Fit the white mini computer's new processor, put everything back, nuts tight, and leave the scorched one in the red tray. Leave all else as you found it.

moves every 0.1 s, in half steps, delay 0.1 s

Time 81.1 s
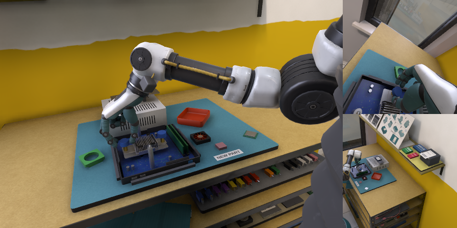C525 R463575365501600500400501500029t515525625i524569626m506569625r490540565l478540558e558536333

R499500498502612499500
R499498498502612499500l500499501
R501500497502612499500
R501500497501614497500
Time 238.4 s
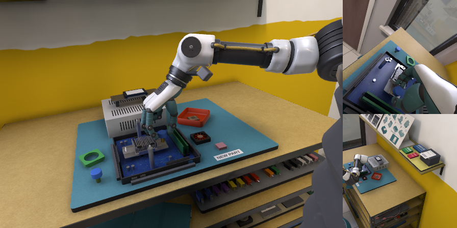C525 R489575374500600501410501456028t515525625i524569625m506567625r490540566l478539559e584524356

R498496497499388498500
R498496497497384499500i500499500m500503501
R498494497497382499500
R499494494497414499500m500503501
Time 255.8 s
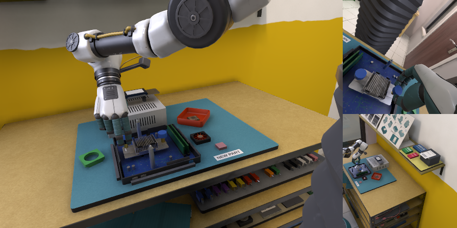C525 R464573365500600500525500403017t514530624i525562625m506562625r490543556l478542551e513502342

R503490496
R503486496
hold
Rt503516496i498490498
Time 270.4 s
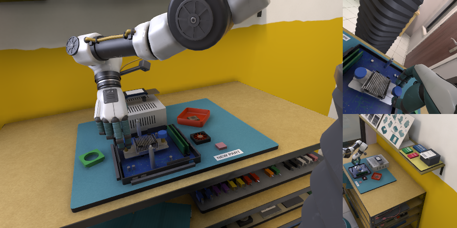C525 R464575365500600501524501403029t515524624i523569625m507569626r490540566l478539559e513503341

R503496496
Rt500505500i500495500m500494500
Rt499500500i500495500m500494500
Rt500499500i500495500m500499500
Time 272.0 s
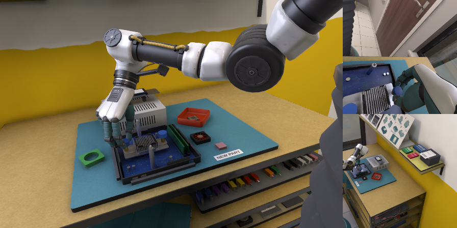C525 R464575365500600501449501414018t515529624i523562625m507562625r490541558l478541553e537523345

R501496497500616500500r500501499
R501496497501618502500
R501496497501618502500
R501496497501616502500t503514496m499492497r499501499
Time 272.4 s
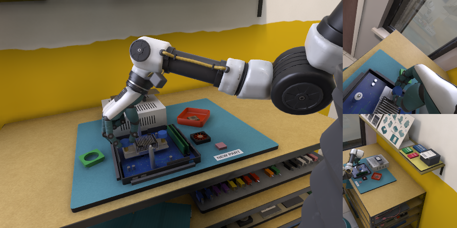C525 R464575365501600500403501476018t514530624i523562625m507563625r490542557l478542551e556533340

R501496497501616502500
R501496497503618501500
R501496497502618499500
R501496497502618499500
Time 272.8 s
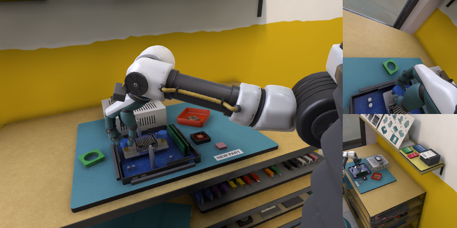C525 R464575365500600499415500552017t515530624i523563625m506563625r490543556l478542551e557540322

R501496497502618499500
R501496497503618498500
R501496497501618497500
R501496497501616497500
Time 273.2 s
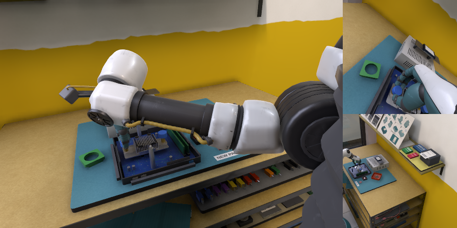C525 R464575365499600500478500598017t516530624i524563625m506562625r490543556l478542551e545538309

R502496499501618497500
R502496499502616499500
R502496499500614500500
R502496499500614500500
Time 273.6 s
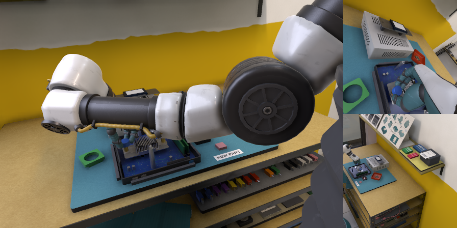C525 R464575365500600500554500584017t516530624i523563625m506562625r490543556l478542551e527528310

R503496498500600500500
R503496498500586500500
R503496498500574500500
R503494498500550500500
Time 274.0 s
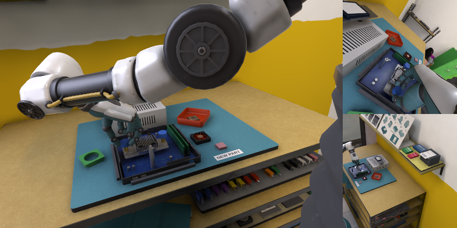C525 R464575365500600501595500533017t516530624i523562625m506562625r490543556l478542551e511512319

hold
Rt500514496i499493498
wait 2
R503496498498496501500t500508498i499497499m500497499
R503496498500490500500t500501500i499500500m500499500
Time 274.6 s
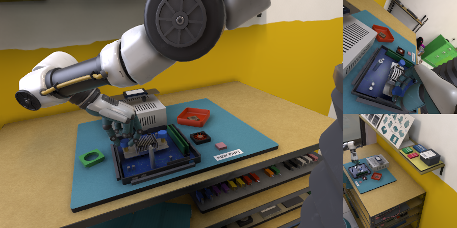C525 R464575365500600500598499517017t515529624i523562625m506561625r490543556l478542551e506504323

R503496496501478502500t500498500i500502500m500502500
R501496497501462502500t500497500i500504500m500504500
R501496497500436500500t500497500i500505500m500505500
R501498497500412500500
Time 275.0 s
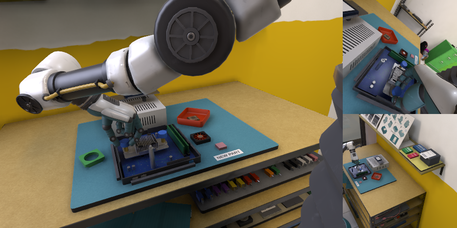C525 R464575365500600500595500530022t515526625i523564625m506563625r490543556l478542551e509510320

R503498496500398500500t500499500m500504500r500500503l500499503
R502498499501392502500i501501500r500499503
R501498497503388501500l500499503
R501498497503388501500m500502500r500500502
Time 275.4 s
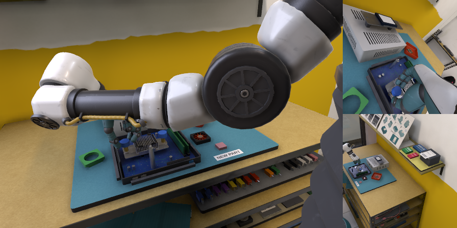C525 R464574365500600499557501582028t515524625i523568625m506567625r490542558l478541553e524526312

R502498499502388499500m501502500r500500502l501500502
R500498500500386500500
R499496498501388502500r500500502
R499496498501388502500m500499500r500500502l500500502
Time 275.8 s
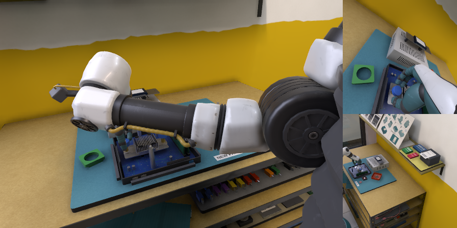C525 R465575365501600500484501599029t515524625i524568625m506569625r490542561l478541555e541536308

R501496497501388502500r500500502
R501496497500386500500r500500502
R498496497500388500500r500500502l500500501
R498498497498388501500
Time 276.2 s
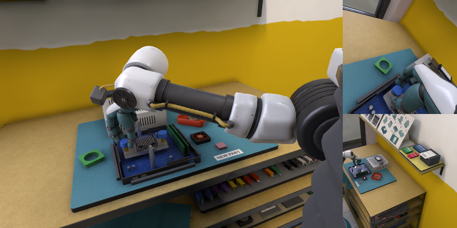C525 R465575365501600501420500560029t515524625i524568625m507569625r490542563l478541557e555540317

R498498497498388501500r500499501
R499496498497388499500r500499501l501499501
R499496498497388499500t499500500
R502496499497388499500r500499501
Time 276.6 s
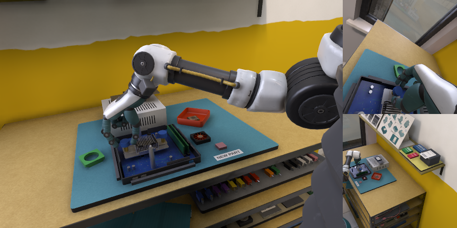C525 R464575365500600501401501488028t516525624i524568625m506569625r490541565l478540558e558536335

R502496499497388499500l500499501
R502496499497386499500t499498500
R501496497497390499500
R500496496497396499500l501500500
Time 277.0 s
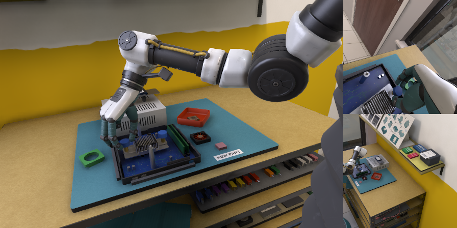C525 R464575365500600501437501422028t515526624i524568625m506569625r490540566l478539559e544526345

R500494496500408500500
R502492495500428500500
R503494498501442497500
R503494498501448497500
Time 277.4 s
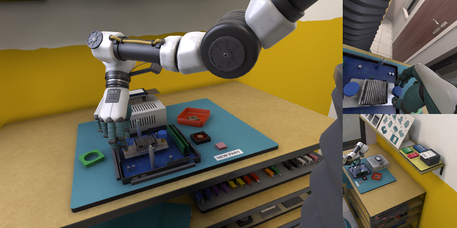C525 R464575365499600500495500400029t515524624i524568625m506569625r490540566l479539559e525514343

R503494496500456500500
R503494496500474500500
hold
hold
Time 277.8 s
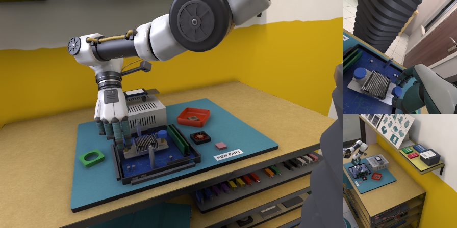C525 R464575365500600500524500403029t515524624i524568625m506569625r490540566l479539559e513502342

hold
hold
hold
Rt500505500i500495500m500496500
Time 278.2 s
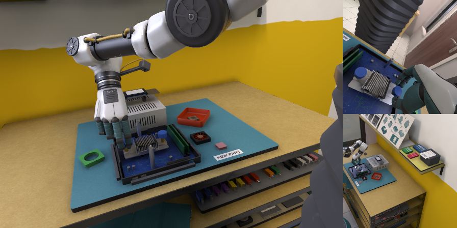C525 R464575365500600500524500403029t515524624i524568625m506569625r490540566l479539559e512502342

hold
Rt500505500i500495500m500495500
Rt501500500i500495500m500495500
R504496495t500499500i500495500m500495500
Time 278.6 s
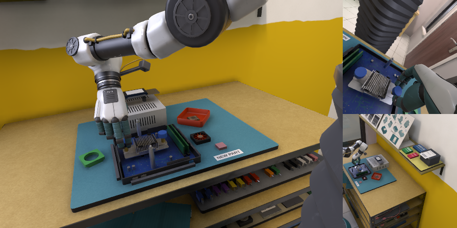C525 R464575365500600500524500403021t515528625i524564625m506564625r490540566l479539559e512502342

Rt500503500i499499500m500500499
Rt501510498i499498499m500499499r500500499l500500499
Rt501515496i499496498m500497498r500500497l500500497
R503496496500508500500t502516495i499494498m499495498l501500497
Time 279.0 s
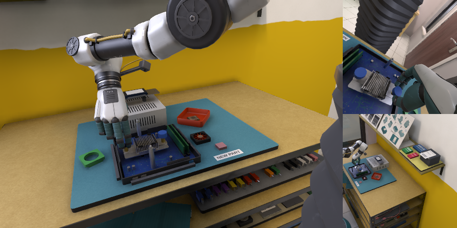C525 R464575365500600500524500403019t515528625i524562626m507563625r490540565l479539559e513502342

R503496496500526500500i499493498m499493498r500500497
R503496496501542502500i499492498r500500497l501501497
R503496496501550502500
R503496496500552500500r500500497l500500498
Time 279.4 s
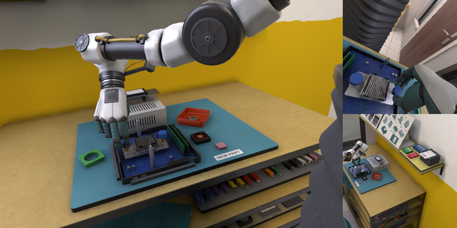C525 R464575365500600500505500400017t515529624i524562625m506562625r490540561l479540555e519509342

R503496496500568500500r500501497l500500498
R501496497500588500500
R503496496501604502500
R503496496499612503500t502515496r500501498l500501499
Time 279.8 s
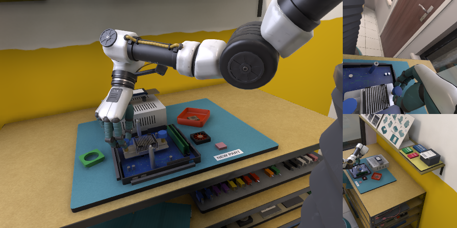C525 R464575365501600501456501410017t514529624i524561625m506562625r490541558l479540553e535521345

R503496496499616503500
R501496497498616501500
R501496497500616500500t504515496r500501499l500501499
R501496497503616501500
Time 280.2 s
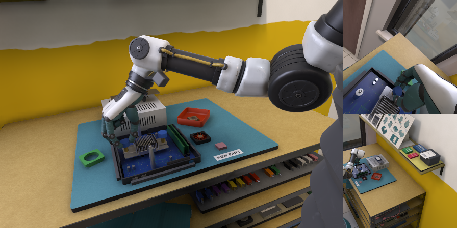C525 R464575365500600499405500468017t513530624i524561625m506562625r490541557l478541552e555532341

R501496497503618501500
R501496497503618501500
R502496499502618499500
R502496499502616499500
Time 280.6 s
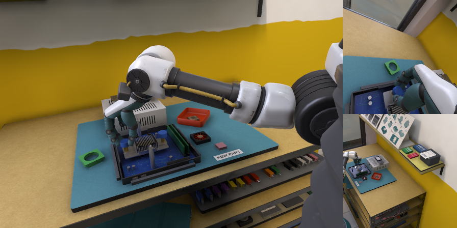C525 R464575365499600499411500545017t514530624i524562626m506563625r490542556l478542551e558539323

R502496499502618499500
R501496497502616499500
R501496497501618497500
R501496497501618497500
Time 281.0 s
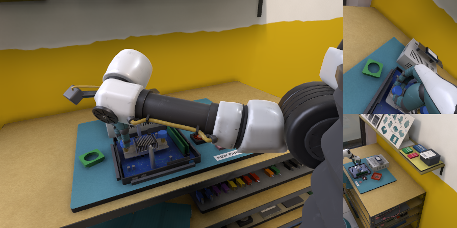C525 R464575365499600499470500595017t515530624i524562626m506562625r490542556l478542551e547538309

R502496499501616497500
R501496497502616499500
R502496499500616500500
R502496499500618500500
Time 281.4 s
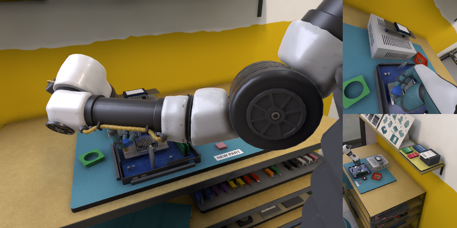C525 R464575365500600500547500588017t515530624i524562626m506562625r490542556l478542551e529530310

R503496498500608500500
R503496498500590500500
R503496498498578501500
R503496498498560501500
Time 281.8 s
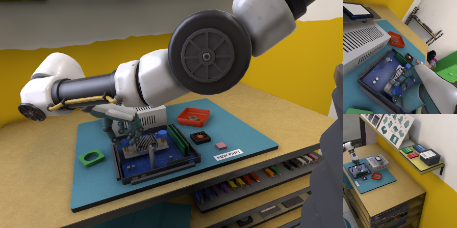C525 R464575365500600501593500538017t514530624i524562626m506562625r490542556l478542551e512514318

R503496496500534500500
hold
hold
hold
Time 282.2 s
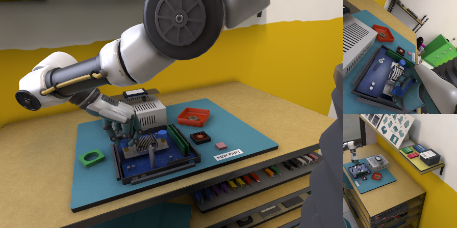C525 R464575365500600501598500517017t514530624i524562626m506562625r490542556l478542551e505503323

R503496498500496500500t501508498i499496498m500497498
R503496498500490500500t500501500i500499500m500499500
R503496498500478500500t500498500i500502500m500502500
R503496498500464500500t500496500i500504500m500504500
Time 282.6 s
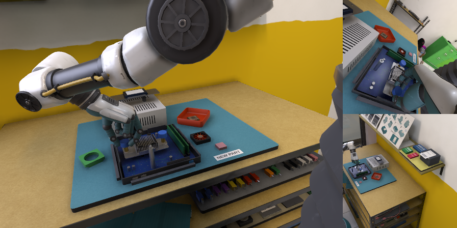C525 R464575365500600500598500522019t514528625i524562626m506562625r490542556l478542551e506505322

R501496497500438500500t500495500i500507500m500507500r500499502l500499501
R501496497500414500500m500505500r500499504l500499504
R503498496500398500500t500499500i499503500l500499503
R503498498503392501500t500501500r500499506l501499505
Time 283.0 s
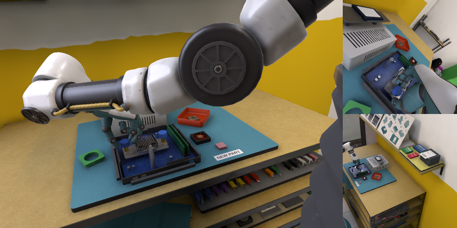C525 R464575365500600499578500563030t514523625i524569626m506568625r490541559l478541553e515517316

R501498497501388502500m501502501l500500503
R501498497501388502500r500500504l500500503
R500498500503386501500r500500502l500500502
R500496500503388501500r500500502l501499502
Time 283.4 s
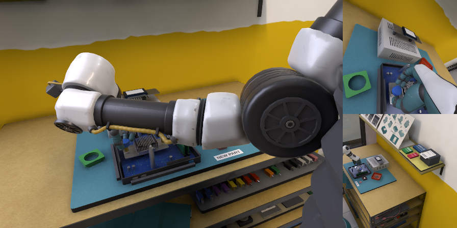C525 R464575365500600499513501599030t515524625i523569626m507569626r490540565l478540558e533532309

R500496500502386499500
R501496497500388500500
R501498497500388500500
R498496497499388503500
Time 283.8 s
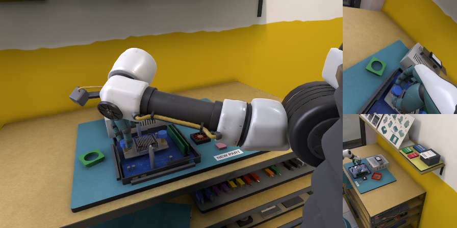C525 R465575365501600500441500581030t515525625i523569626m507569626r490540566l479539559e549539311

R498496497499388503500
R498496497498386501500
R499498498500386500500
R499496498498386501500
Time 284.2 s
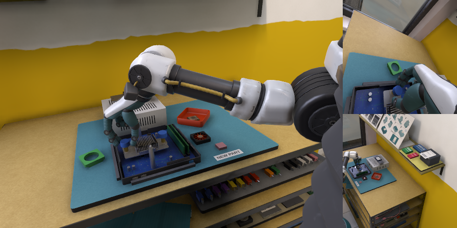C525 R464575365500600501401500516030t515525625i523569626m507569626r490540566l479539559e558539325

R501498497497388499500
R501498497497388499500t500499500
R500496500499388498500m500499500
R500496500499388498500
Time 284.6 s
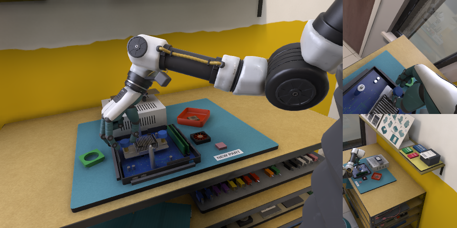C525 R464575365500600501418501443028t515527624i523569626m507569626r490540566l479539559e554532341

R501496497497392499500t500498500
R500496496497396499500
R501494497499408498500
R501492497499426498500
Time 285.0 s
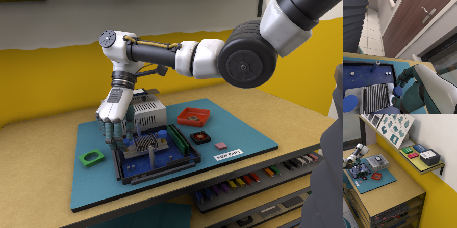C525 R464575365499600501476500403029t515524624i523569626m507568626r490540566l479539559e534520344

R503494496499442498500
R503494496500448500500
R504494495500456500500
R503494498502474499500
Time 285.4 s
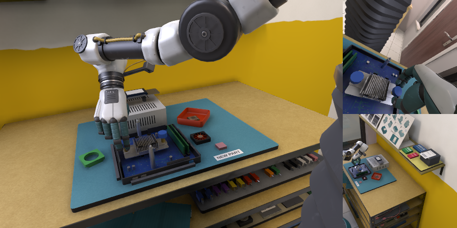C525 R464575365500600500517500401029t515524624i523569626m507568626r490540566l479539559e517507342

R503496496502490499500
hold
hold
Rt500502500i500497500m500497500
Rt500505500i500495500m500494500
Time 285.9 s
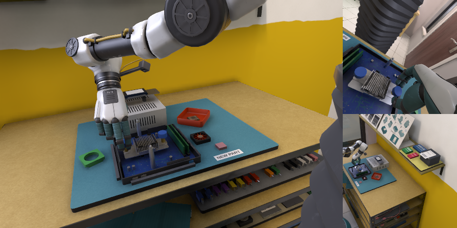C525 R464575365500600500525500403029t515524624i523569626m507568626r490540566l479539559e512501342

Ri500495500
Rt500504500i500494500m500494500
Rt500499500i500494500m500494500
Rt500501500i500499500m500498500
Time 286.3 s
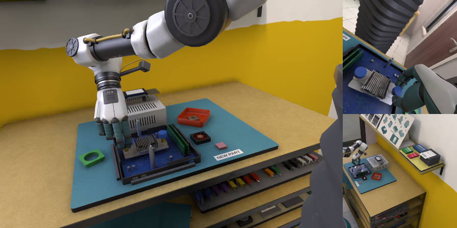C525 R464575365500600500524500403020t515528625i523564626m507563626r490540566l479539559e512501342

Rt500510498i499497499m499496498r500500499
R503496498t501518495i499494497m499493496r500500497l500500497
Rt502522493i499491496m499491495
R503496496500514500500t502520493r500500497l501500497
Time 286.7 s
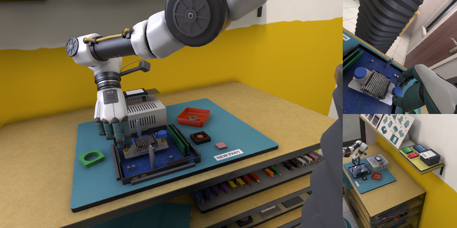C525 R464575365500600500524500403018t515529624i523562626m506561626r490540565l479539558e512501342

R503494496500534500500t502520493i499490497m500489495r500500497l501501498
R504494495501548502500t502520494l501501498
R504494495501552502500i498490497r500500497l500500498
R503494498500558500500l500500498
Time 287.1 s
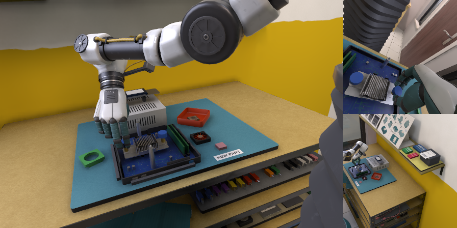C525 R464575365500600501506500400017t514529624i524561625m507561625r491540561l479540555e520510343

R501496497498576501500t504521493r499500497l500500498
R501496497498596501500
R503494496501608502500
R503496496501614502500t505521493r500501499l500501499
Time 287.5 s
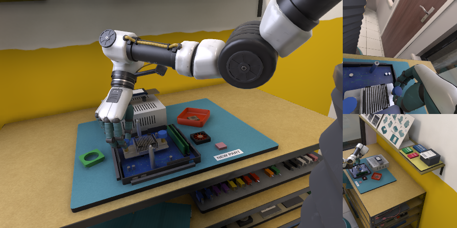C525 R464575365500600501457501410017t514529624i524561625m507561625r490540558l479540552e537522345

R503496496499618503500
R501494497499616503500
R501496497500618500500r500501499l500501499
R501496497500618500500
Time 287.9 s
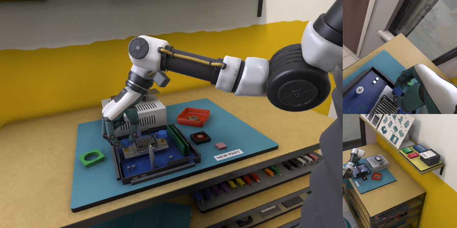C525 R464575365500600500406500465017t514530624i524561625m507562626r490541557l478541552e556533340

R501496497501618502500
R503496496503620501500t506520494r500502499
R503494496503618501500
R501494497502618499500
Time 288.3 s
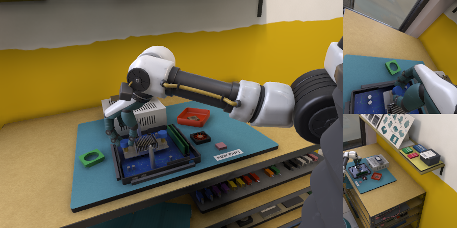C525 R464575365500600499410500543017t514530624i524562625m507562626r490542556l478542551e557540322

R501496497502618499500
R501496497502616499500
R501496497502616499500
R501496497501616497500
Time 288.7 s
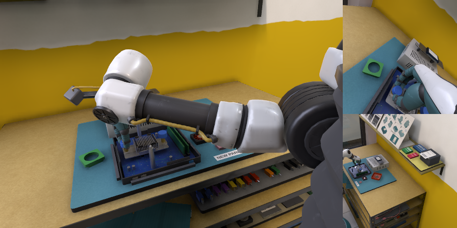C525 R464575365499600499468501595017t515530624i524562625m507562626r490543556l478542551e545538309

R501496497501618497500t505517495i498490497m499489496
R501496497502618499500t505514496i498492498m499490496
R503496496500616500500
R503496498500614500500t505516495i498492497
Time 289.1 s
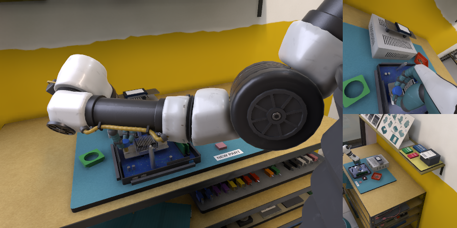C525 R464575365500600500546500589017t515530624i524562625m507562626r490543556l478542551e527528310

R503494498500602500500t506518494i498490497m499489495
R503494496500586500500t507521493m499488495
R503496496500572500500
R503494496500550500500
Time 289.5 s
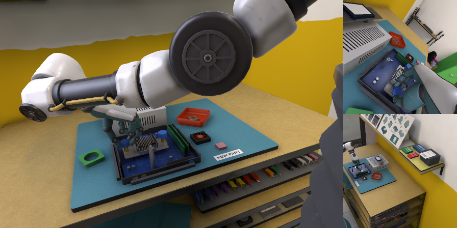C525 R464575365500600500592500539017t514530624i524561625m507562626r490543556l478542551e511512319

R504494495500524500500
hold
hold
R503494496500498500500t506513497i499494498m499492497
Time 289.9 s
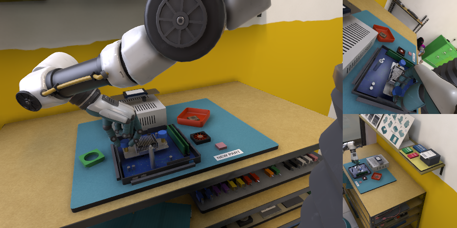C525 R464575365500600500598500518017t513530624i524561625m507562626r490543556l478542551e506504323

R504494495500494500500t501502500i500499500m500499500
R503494496500490500500t500498500i500502500m500502500
R503496496500488500500t500497500i499504500m500504500
R502496499500478500500t500495499i500507499m500507499r500499501l500499501
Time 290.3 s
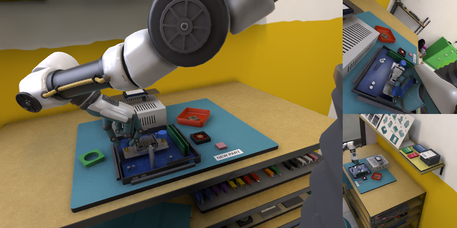C525 R464575365501600500597499522021t513527625i525563626m507564626r490543556l478542551e507505322

R502496499501462502500t501496500i499507500r500499502
R503498498501436502500t502499500i500504500m499503500r500498506l501498505
R503500496500410500500m499500500r500499504l501499504
R503500496500394500500
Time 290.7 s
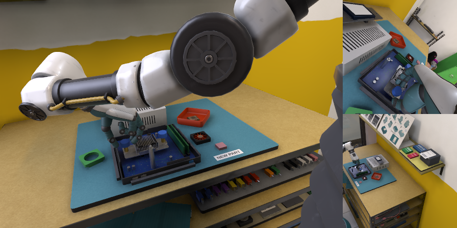C525 R464575365500600500585500552030t514524624i524569625m506568625r490541560l478540554e513514318

R502500499502388499500r500498503l500499504
R502500499503388501500m500502501r500498503l500499504
R503500501503386501500m500503501r500499503
R502498499500384500500
